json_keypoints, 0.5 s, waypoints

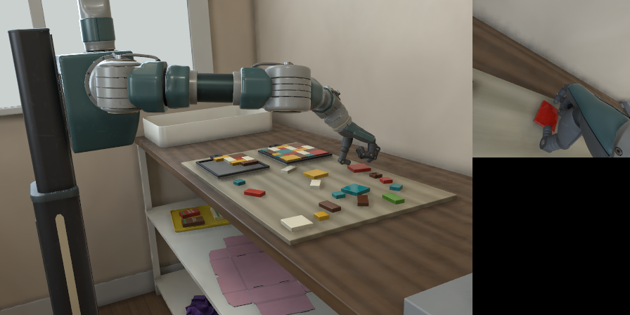R 719 -105 27, 0 1 -100, 96 -27 0, 31, tips 16 15 107, 16 79 108, 6 43 74, -10 40 66, -22 39 59. Base. Camera -97 -1101 400, 38 89 -25, 91 -41 -7
{"arm": {"points": [719.2, -105.5, 146.7, 694.8, -98.0, 26.7, 744.0, -111.6, 26.7], "thumb": [16.1, 15.1, 107.2], "index": [15.8, 78.9, 107.5], "middle": [6.4, 43.5, 73.9], "ring": [-10.0, 40.2, 66.0], "little": [-21.6, 38.8, 59.4]}, "base": [0.0, 0.0, 0.000]}

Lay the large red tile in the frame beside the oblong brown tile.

{"arm": {"points": [720.0, -105.0, 134.6, 695.7, -97.6, 14.6, 744.5, -111.1, 14.6], "thumb": [16.0, 14.9, 107.1], "middle": [6.4, 43.5, 73.7], "ring": [-10.0, 40.2, 66.1], "little": [-21.3, 38.8, 59.3]}, "base": [-0.1, -0.2, 0.000]}
